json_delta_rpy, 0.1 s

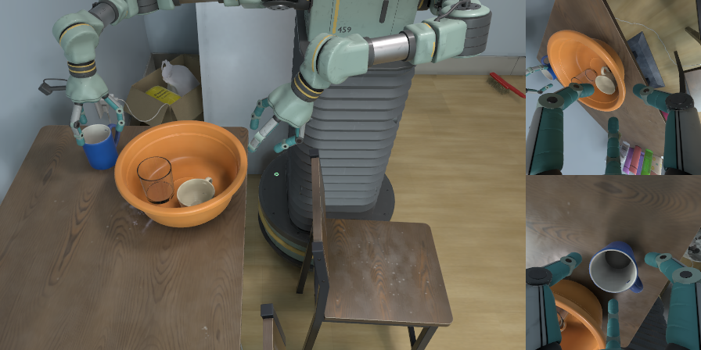R 340 -682 860, 17 -4 -98, -95 27 -18, 101, tips 0 -59 147, 51 29 147, -50 29 147. L 480 -260 955, -2 -51 -86, 4 86 -52, 64, tips 0 40 146, 35 -20 147, -35 -20 146. Camera 1195 -262 1603, -69 0 -73, 0 100 1

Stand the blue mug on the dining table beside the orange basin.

{"right": {"position": {"x": -6.1, "y": 6.4, "z": 13.0}}}
